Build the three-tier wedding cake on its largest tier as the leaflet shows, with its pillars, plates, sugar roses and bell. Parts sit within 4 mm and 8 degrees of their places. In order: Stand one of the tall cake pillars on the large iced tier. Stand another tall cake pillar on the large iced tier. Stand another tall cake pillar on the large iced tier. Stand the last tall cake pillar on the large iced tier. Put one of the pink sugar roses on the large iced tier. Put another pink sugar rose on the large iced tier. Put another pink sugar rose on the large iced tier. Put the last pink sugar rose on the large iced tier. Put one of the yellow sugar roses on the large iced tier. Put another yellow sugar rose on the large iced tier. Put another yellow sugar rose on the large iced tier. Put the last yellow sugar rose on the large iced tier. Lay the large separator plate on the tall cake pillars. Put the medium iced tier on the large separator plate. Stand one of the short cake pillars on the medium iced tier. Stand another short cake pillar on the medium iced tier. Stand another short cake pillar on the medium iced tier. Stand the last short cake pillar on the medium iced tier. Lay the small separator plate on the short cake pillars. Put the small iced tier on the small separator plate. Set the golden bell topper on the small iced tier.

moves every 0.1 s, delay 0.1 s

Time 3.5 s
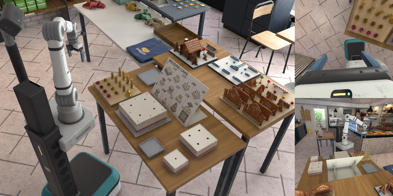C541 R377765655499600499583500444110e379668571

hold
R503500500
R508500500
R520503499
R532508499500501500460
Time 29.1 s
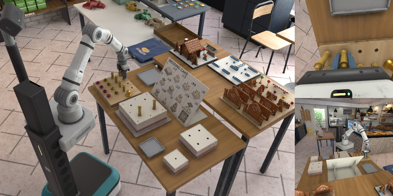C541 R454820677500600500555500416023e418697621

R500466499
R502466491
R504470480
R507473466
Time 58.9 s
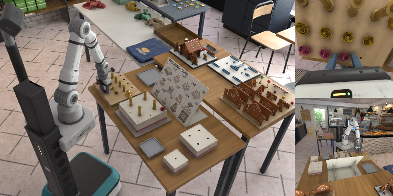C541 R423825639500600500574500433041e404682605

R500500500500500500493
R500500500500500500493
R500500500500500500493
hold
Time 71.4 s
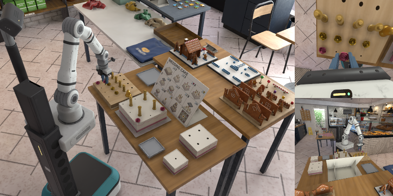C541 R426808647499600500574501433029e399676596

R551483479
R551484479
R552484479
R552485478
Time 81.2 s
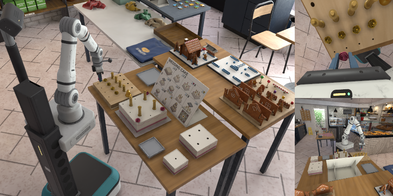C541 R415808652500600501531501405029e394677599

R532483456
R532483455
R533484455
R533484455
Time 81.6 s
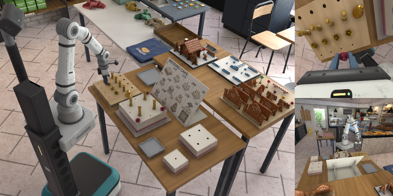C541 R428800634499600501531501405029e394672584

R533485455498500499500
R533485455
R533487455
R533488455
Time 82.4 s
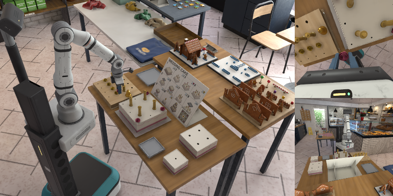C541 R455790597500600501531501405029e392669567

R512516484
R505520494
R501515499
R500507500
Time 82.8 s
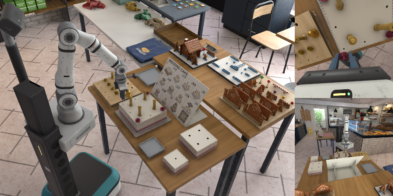C541 R459797591500600500531500405029e398670568

R500502500
hold
hold
hold
R500505500
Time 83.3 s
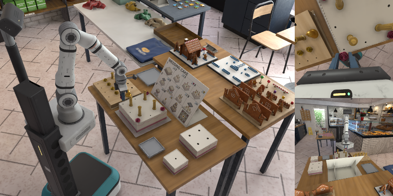C541 R459798591500600500531500405029e400670569

R499510500
R499514499
R499516499
R500517499
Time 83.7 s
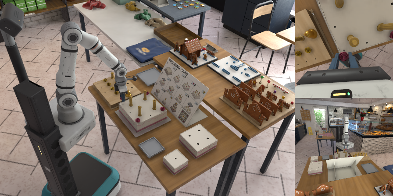C541 R459801591500600500531500405029e403671570

R500517500
R500516500
R500513500
R500507500
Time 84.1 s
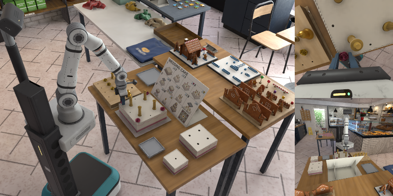C541 R459809591500600500531500405029e409673572

hold
hold
R499500500500500500515
hold
hold
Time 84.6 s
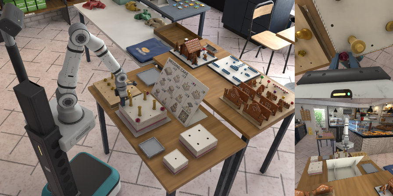C541 R459810591500600500531500405029e411674573

hold
hold
hold
R501499500
R501493500
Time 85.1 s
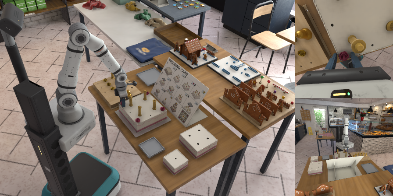C541 R458810591500600500531500405044e411674573

R500486501
R498477504
R496472510
R491480525
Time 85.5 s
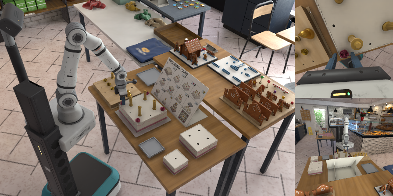C541 R458805591500600500531500405044e406672571

R487492538500498500500
R485503544500493501500
R485507542500487501500
R486509539501483500500
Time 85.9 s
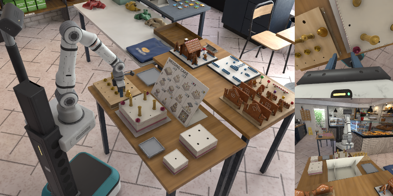C541 R454800605500600499535499406044e401671574

R487509536501481500500
R489509531501481500500
R491508526500482500500
R492508523500486500500
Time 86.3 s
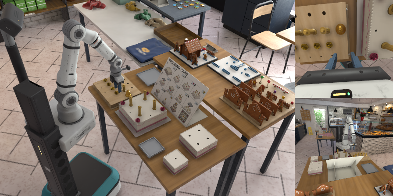C541 R448804620500600500557500418044e404673581

R492509522501490501500
R491515525501492501500
R491521525500492500500
R493525518500494500500
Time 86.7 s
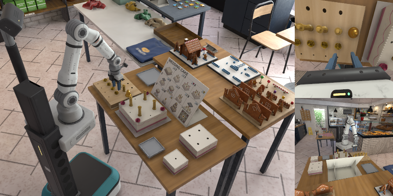C541 R445808629500600500570500429044e406676589

R497524507501497500500
R500516501501499500500
R500507500
R500502500
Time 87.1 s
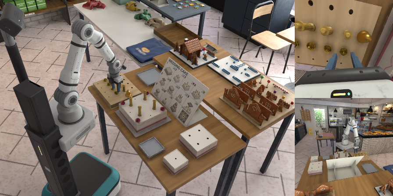C541 R443817634500600500574500433044e411680597

hold
hold
hold
R500502500
R501507501
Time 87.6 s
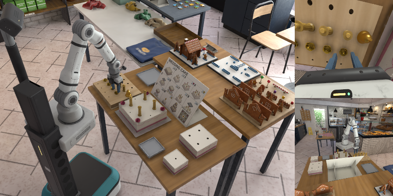C541 R443818634500600500574500433044e411680597

R501513501
R501516501
R500514501
R500509501
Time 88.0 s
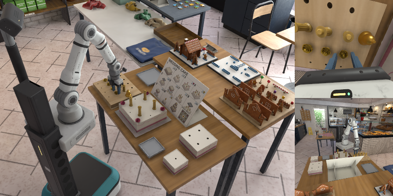C541 R444823634500600500574500433044e414683600

R500504500
hold
hold
R500500500500500500493
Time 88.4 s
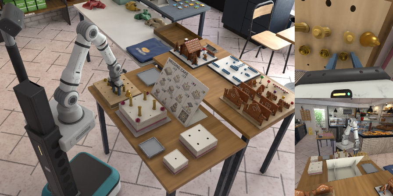C541 R444825635500600500574500433044e416684602

hold
hold
hold
R500500500500500500493
hold
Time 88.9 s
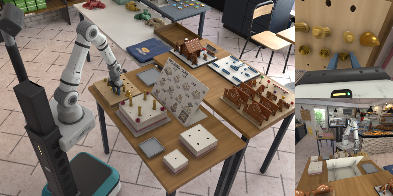C541 R444825635500600500574500433033e416684602

R500500500500500500493
hold
R500500500500500500493
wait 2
R500493500
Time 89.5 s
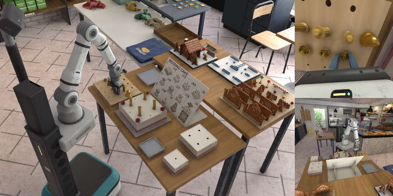C541 R444825635500600500574500433029e416684602

R500485500
R500470499
R502459498
R507452492
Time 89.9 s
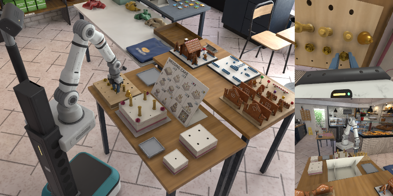C541 R444817635500600500574500433029e412681598

R514452483
R522458474
R528466467
R533474463499500500500
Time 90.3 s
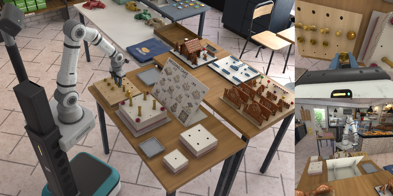C541 R451798627500600501574501433029e403673583

R535479461
R536484459
R536487458
R537491457
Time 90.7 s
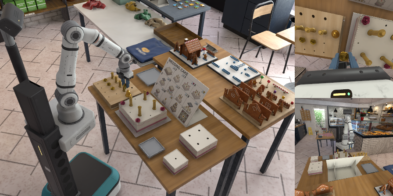C541 R465789610499600501574501433029e402672575

R538493457
R538495456
R537496456
R537498456
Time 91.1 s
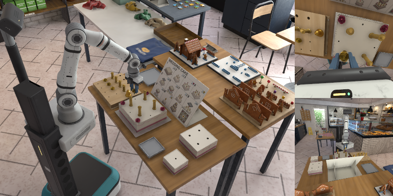C541 R480786592499600501574501433029e407672570

R538499457
R538502457
R537506458
R532513463
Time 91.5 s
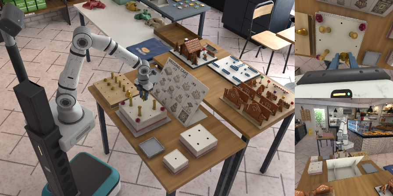C541 R495786574499600501574501433029e417675566

R526520471
R515525483
R506526494
R500518499499500499500
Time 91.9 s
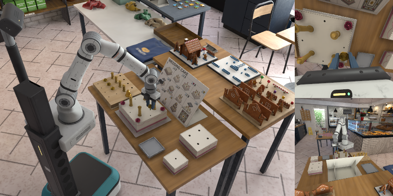C541 R504794564500600501574501433029e428680562

R499509500
R500502500
hold
hold
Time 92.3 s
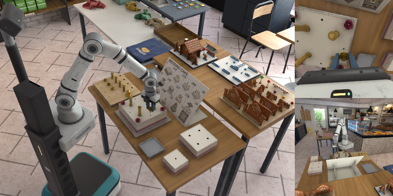C541 R504798564500600500574500433029e430682562

hold
R500505500
R501510501
R501514501
R500516501
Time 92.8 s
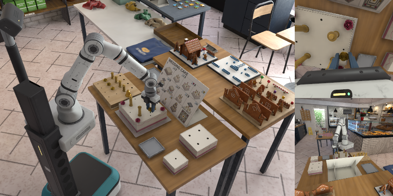C541 R504800564500600500574500433029e432682562

R500518500
R500518500
R500516500
R500513500
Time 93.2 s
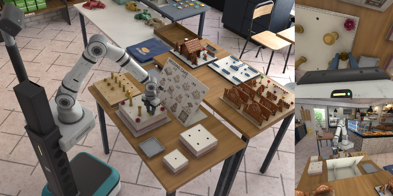C541 R504807564500600500574500433029e436685562

R500507500
hold
hold
R500500500500500500515
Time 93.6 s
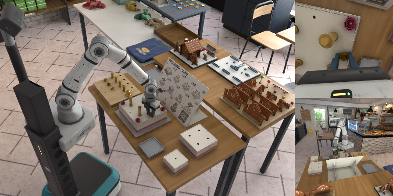C541 R504810564500600500574500433029e438686562

hold
hold
hold
hold
hold
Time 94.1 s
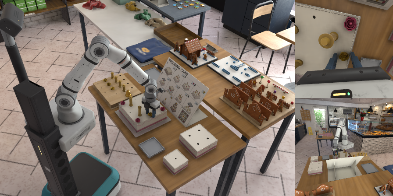C541 R504810564500600500574500433044e438686562

R500499500
R500493500
R499485500
R497471502
R494460507
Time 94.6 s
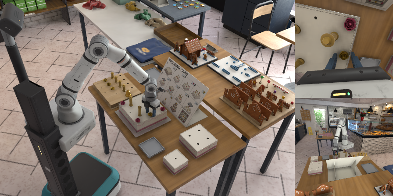C541 R504807564500600500574500433044e436685562

R486458518
R477465528
R469476536
R465486541
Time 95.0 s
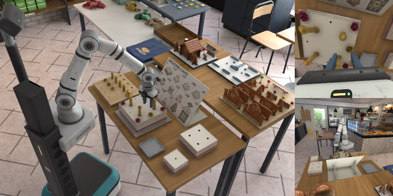C541 R499792571501600500574499433044e423678565

R464494543
R464497544
R464499544
R463500544
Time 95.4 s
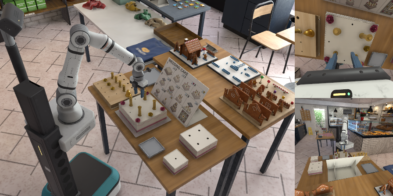C541 R484788589501600499574499433044e411674569

R463501544
R464502544
R464503544
R464505544
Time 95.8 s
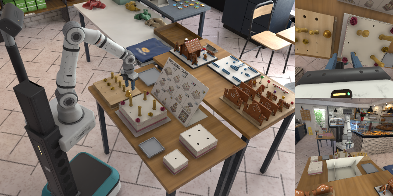C541 R469788607501600499574499433044e404672573

R463507544501500501500
R464509544
R465513543
R465517542
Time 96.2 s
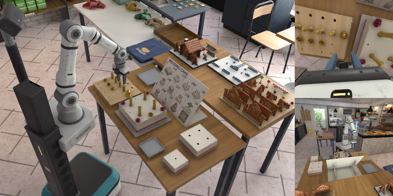C541 R454790625500600499574499433044e400672579

R466523540
R469530537
R476539529
R484545521
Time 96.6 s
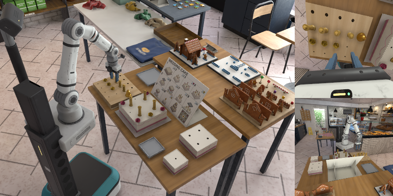C541 R440799641500600499574499433044e401675589

R491541511
R496532504
R499519500
R501509500501500500500
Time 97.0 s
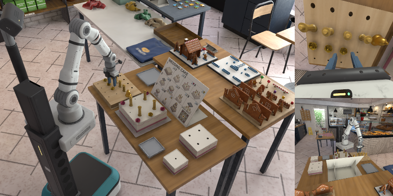C541 R435816647500600499574499433044e406681602

hold
hold
hold
R500503500
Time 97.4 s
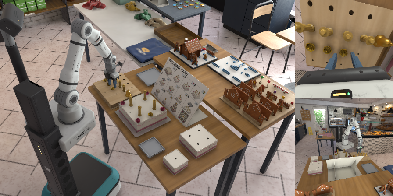C541 R436818647500600500574500433044e408682604

R500507500
R499513499
R499516499
R500514500
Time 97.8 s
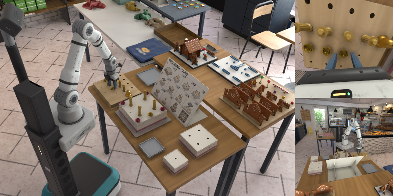C541 R435822647500600500574500433044e409683606

R500509500
R500504500
hold
R500500500
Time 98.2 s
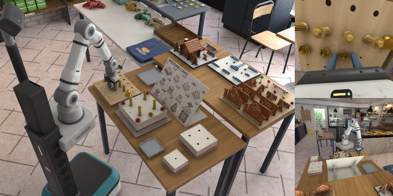C541 R435825647500600500574500433044e411686609

R500500500500500500493
hold
hold
R500500500500500500493
hold
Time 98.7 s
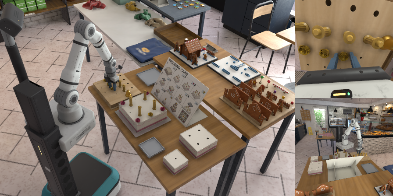C541 R435825647500600500574500433037e411686609

R500500500500500500493
hold
R500500499500500500493
hold
hold
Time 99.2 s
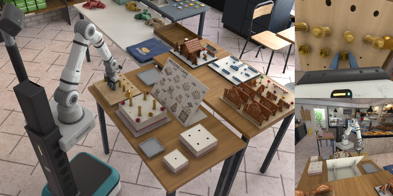C541 R436825647500600500574500433029e411686609

R500493500
R500485500
R500471500
R501461499
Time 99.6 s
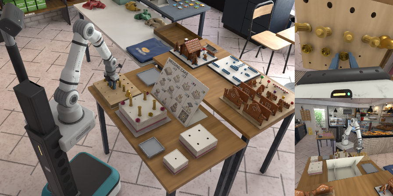C541 R435821647500600500574500433029e409684607

R504452497
R508448495
R514449491
R521453486
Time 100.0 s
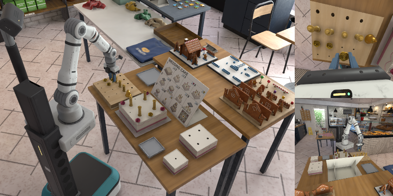C541 R438801646500600500574500433029e402676594

R529459481
R535465478
R539472475
R542479472
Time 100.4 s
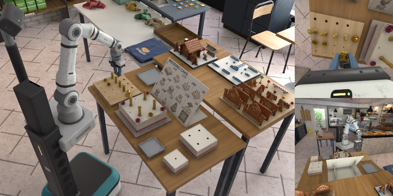C541 R450784637500600500575501433029e399672582

R544485471
R545490470
R546494470
R547497470
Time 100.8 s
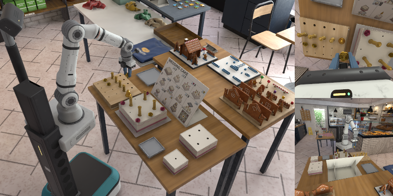C541 R468778625499600501574501433029e403672578

R547499470
R547501470
R546504470
R546507470
